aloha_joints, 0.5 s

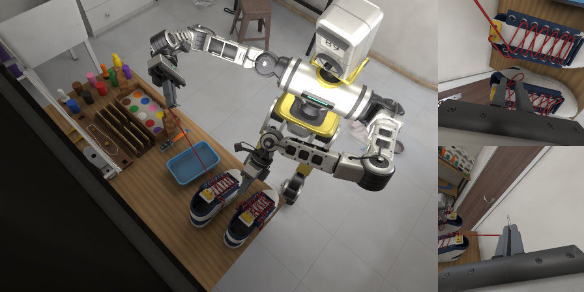R joints 44 88 -10 100 133 -47 -88, 470 -353 1268, 76 64 -11, 42 -35 84, 3. L joints 105 2 -101 95 66 -76 -2, 481 -88 977, 60 -8 -80, -78 17 -60, 18. Torso joints 374. Base. Camera 824 -43 1859, -45 -20 -87, -49 87 5
[1.824, 0.029, -1.770, 1.660, 1.146, -1.334, -0.035, 0.16, 0.760, 1.536, -0.167, 1.752, 2.320, -0.828, -1.539, 0.03, 0.374, 0.000, 0.000, 0.000]

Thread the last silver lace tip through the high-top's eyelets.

[1.825, 0.030, -1.769, 1.662, 1.147, -1.335, -0.035, 0.16, 0.736, 1.667, -0.313, 1.809, 2.481, -0.716, -1.662, 0.00, 0.373, 0.000, 0.000, 0.000]
